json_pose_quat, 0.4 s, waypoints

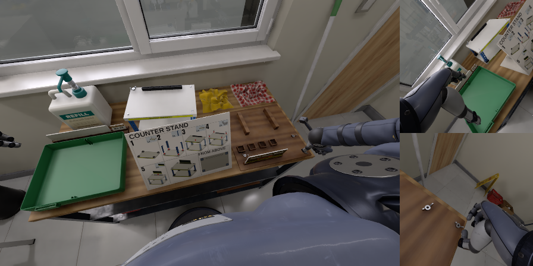R 247 -662 53, 1 0 -100, -9 -100 0, 14, tips 18 26 106, 18 67 108, 6 43 74, -10 40 66, -21 39 59. L 421 409 383, 0 0 -100, -86 50 0, 96, tips 15 12 123, 21 -104 125, 4 -106 125, -13 -107 121, -28 -104 102. Base. Head -20 57. Camera 115 -24 736, 51 -19 -84, -34 -94 0
{"right": {"position": [0.247, -0.662, 0.053], "rotation": [0.002, -0.999, 0.044, -0.003], "gripper": 0.014, "thumb": [0.018, 0.026, 0.106], "index": [0.018, 0.067, 0.108], "middle": [0.006, 0.043, 0.074], "ring": [-0.010, 0.040, 0.066], "little": [-0.021, 0.039, 0.059]}, "left": {"position": [0.421, 0.409, 0.383], "rotation": [0.001, -0.499, 0.867, 0.000], "gripper": 0.096, "thumb": [0.015, 0.012, 0.123], "index": [0.021, -0.104, 0.125], "middle": [0.004, -0.106, 0.125], "ring": [-0.013, -0.107, 0.121], "little": [-0.028, -0.104, 0.102]}, "base": [0.000, 0.000, 0.000], "head": [-0.350, 0.994]}

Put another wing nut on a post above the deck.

{"right": {"position": [0.235, -0.669, 0.048], "rotation": [0.001, -0.998, 0.056, 0.000], "thumb": [0.017, 0.026, 0.106], "index": [0.018, 0.067, 0.107], "middle": [0.006, 0.044, 0.074], "ring": [-0.010, 0.041, 0.066]}, "left": {"position": [0.421, 0.410, 0.383], "gripper": 0.095, "index": [0.021, -0.106, 0.124], "ring": [-0.012, -0.106, 0.122], "little": [-0.028, -0.105, 0.102]}, "head": [-0.349, 0.994]}
